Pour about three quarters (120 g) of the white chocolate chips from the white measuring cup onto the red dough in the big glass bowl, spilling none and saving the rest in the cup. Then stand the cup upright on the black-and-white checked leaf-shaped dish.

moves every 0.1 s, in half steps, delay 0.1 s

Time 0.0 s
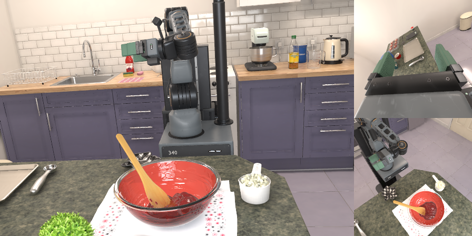C517 R457528532402507519520531593094e499505605

hold
R505502497
R511506491
R524512482502498499500
R538520470
R554530458504494495500
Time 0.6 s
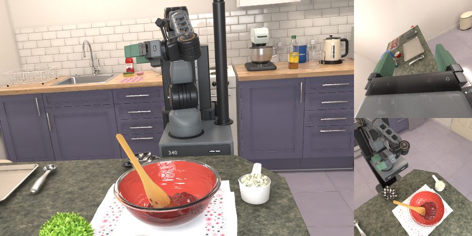C517 R461530529402508518519530593094e499505602

R566538447505488490500
R575542444507482486500
R577546443511478483500
R574548445514476481500
R569546448513474480500
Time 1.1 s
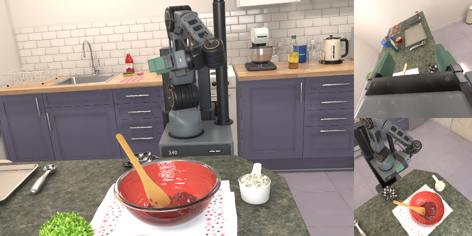C517 R480541515402517505509522597094e501504590

R565544450512474478500
R561542455515474479500
R560542456515474479500
R558540457512474478500
R556540458512472478500
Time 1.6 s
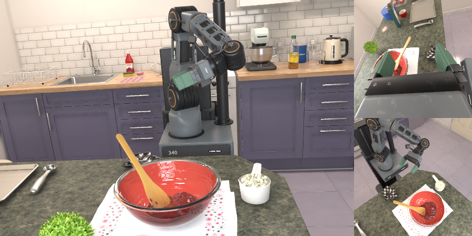C517 R497552503408536486489510599094e506505582

R558540460513472480500
R556542461513474480500
R556542461513474480500
R556544461513474480500
R560546461513474480500
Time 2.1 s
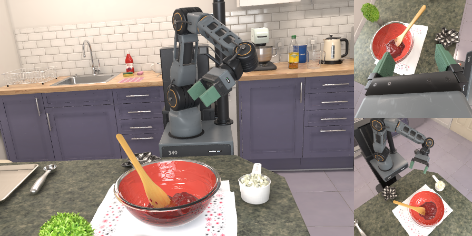C517 R512563493421554471466502594094e510507576

R564548458514474477500
R565552457514474477500
R568556454513474480500
R571560451511476481500
R574566449511478483500
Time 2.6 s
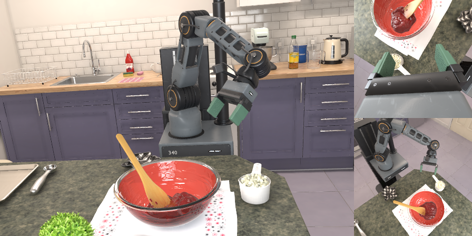C517 R530577482441572462445499584094e516510568

R571568451508482487500
R565570450505488490500
R557570451503494493500
R543568453
R529562460
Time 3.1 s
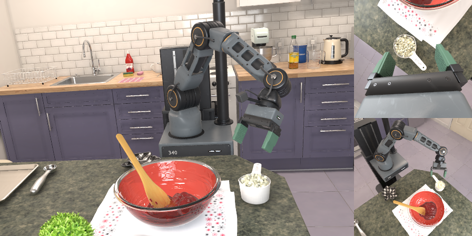C517 R547595469453579461436499577094e526520554

R512548471
R499532484
R495516492
hold
hold
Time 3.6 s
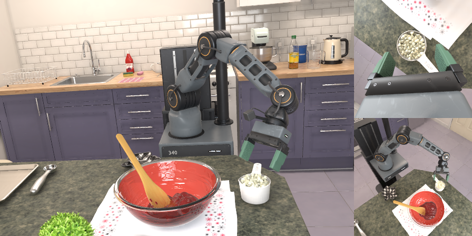C517 R550605463453579461436500577094e531528546

hold
R499508498
R501518497500498500500
R497532492
R493542486
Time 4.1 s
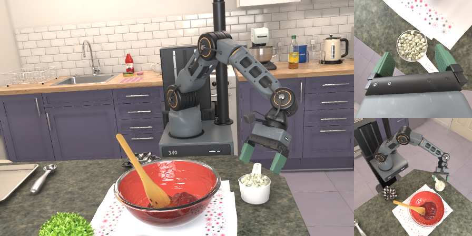C517 R550607463453579460435500576094e531529545

R486546483
R484542482499498498500
R483534485
R484528487
R486520490
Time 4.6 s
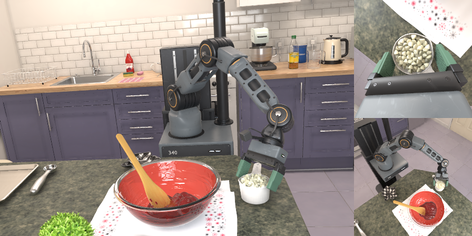C517 R546618458454579460434500576094e531534540

R490514492
R495508496
hold
hold
R500500500500500500496
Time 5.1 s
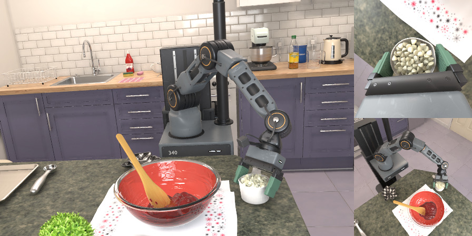C517 R544621457454579460434500576094e531536539

hold
hold
hold
R500498500500500500496
hold
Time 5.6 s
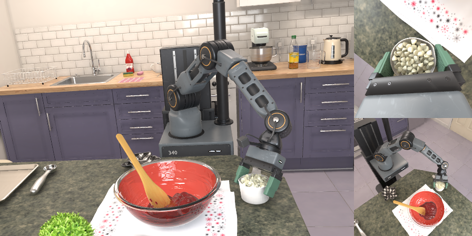C517 R544621457454579460434500576087e531536539

R500500500500500500496
hold
R500500500500500500496
hold
hold
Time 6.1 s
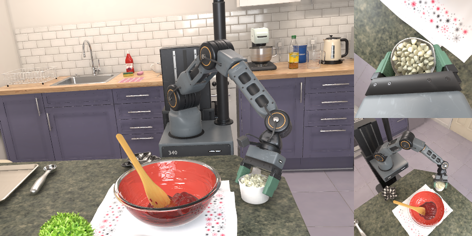C517 R544620457454579460435500576083e531536539

hold
R500494500500500500496
R500484500
R497466499
R497452499
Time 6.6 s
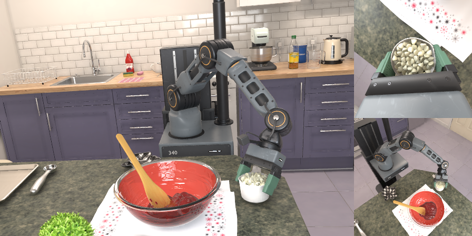C517 R544618457454579460434500576082e531535539

R493436497500498500500
R487422494500496500500
R476414489500490500500
R467414486500486500500
R451422480498484501500
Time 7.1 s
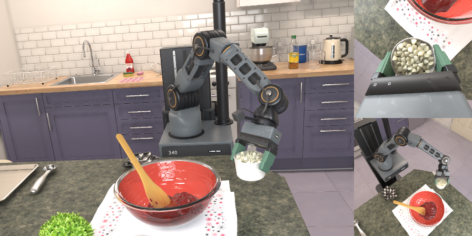C517 R540599455456579457430500572082e526528544

R438436474498482501500
R426456467500480500500
R418474465500480500500
R419494467500484500500
R424506468500488500500
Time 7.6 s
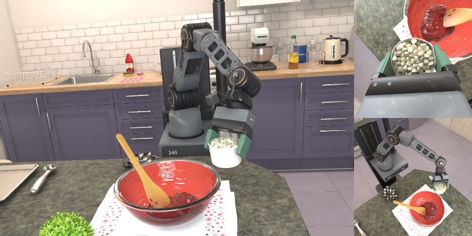C517 R522587447464579450419500559082e516521548

R439512476498492501500
R452514481
R468512487500498500500
R481508493
R492502498
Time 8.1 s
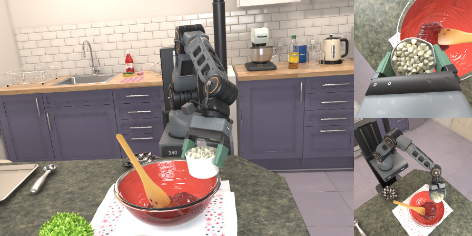C517 R509591441467579448416500555082e509522545

hold
R500498500
hold
hold
R502498499502500496500
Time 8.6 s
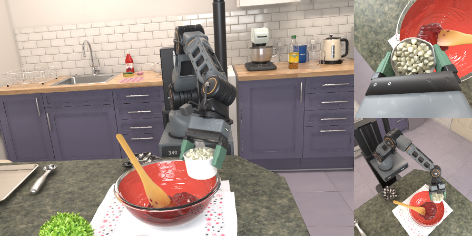C517 R508591441467579448416500555082e509522545

R503498498503500491500
R503498498506502480500
R506498501506504470500
R507498500506506465500
R506496498506506465500
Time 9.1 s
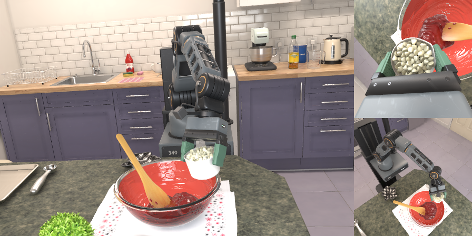C517 R509591441480586453418512557082e507522544

R504498499508504464500
R502496499506504462500
R500498500506506462500
R502500499506506462500
R502504499506504462500
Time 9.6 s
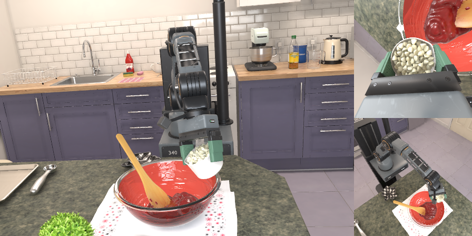C517 R510590440508591459429534562082e502523543

R499506498506504462500
R498504497505506461500
R499506498504506462500
R497506499505506463500
R496506501505504463500
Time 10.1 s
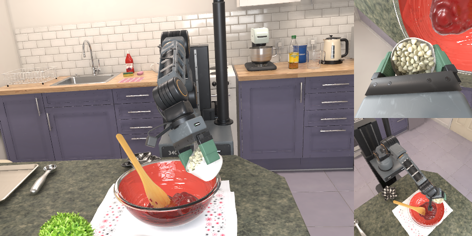C517 R510592440537585462447553567082e497525540

R496504498503504467500
R493504497501504473500
R494504499502504477500
R496504501502504477500
R497504499503502479500
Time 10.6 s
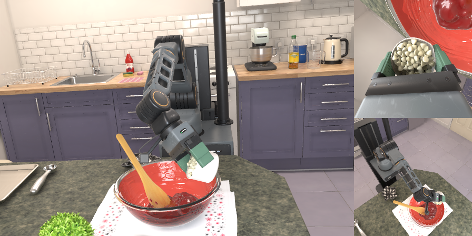C517 R509593439557573463465562570082e492529537

R496504501501502480500
R496502498501502480500
R496498501501504480500
R494496499501504480500
R494494499501502480500
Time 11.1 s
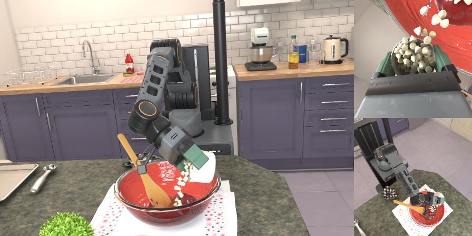C517 R508594439569562463479566572082e488531535

R494492499501502480500
R494492499501502480500
R496494501501502480500
R494494499500502481500
R493492500499502479500
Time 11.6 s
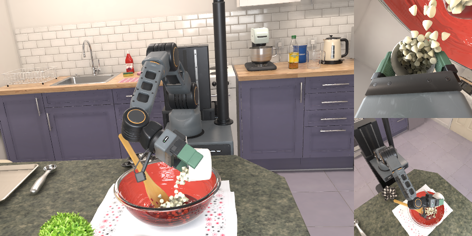C517 R507592439578549462493568573082e485534534

R494490502500502478500
R496492501501502483500
R497494499500500488500
hold
R498500501500500500500
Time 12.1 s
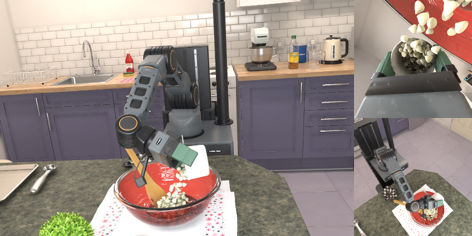C517 R505590439584537461504568573082e483536533

R503504501501500509500
R506508501500500519500
R507510500500498526500
R508508502500498526500
R504504499499498517500
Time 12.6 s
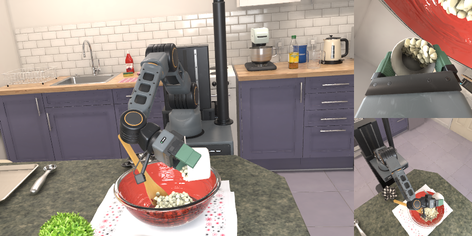C517 R506592439579549462494568573082e484535533

hold
hold
hold
hold
hold
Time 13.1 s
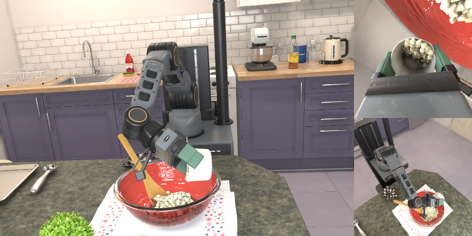C517 R507593439576552462490568573082e486534534

hold
hold
hold
hold
hold
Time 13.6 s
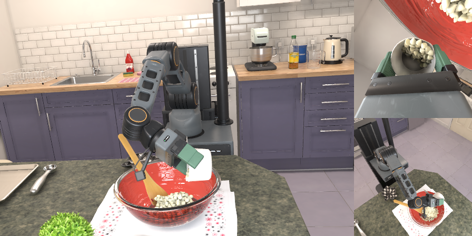C517 R507593439576552462490568573082e486534534

hold
hold
hold
hold
hold
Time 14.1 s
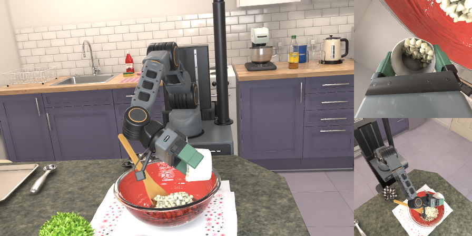C517 R507593439576552462490568573082e486534534

hold
hold
hold
hold
hold
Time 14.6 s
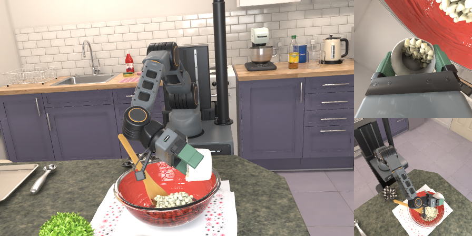C517 R507593439576552462490568573082e486534534

hold
hold
hold
hold
hold
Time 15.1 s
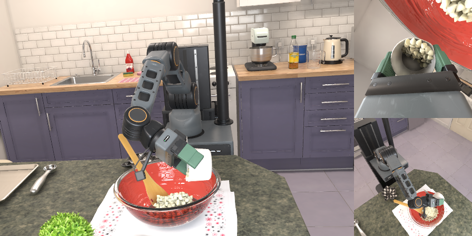C517 R507593439576552462490568573082e486534534

hold
R499500503500502493500
R498498504500502488500
R494494502500502481500
R493490500501502476500
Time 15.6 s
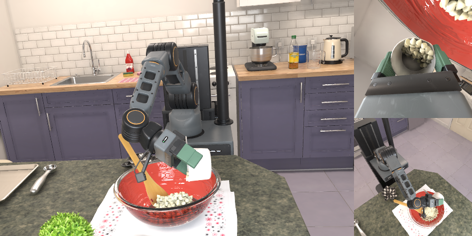C517 R507592439579548461494568573082e485534534

R490488499500502471500
R490488499500500471500
R493490500500500478500
R496494501500500486500
hold
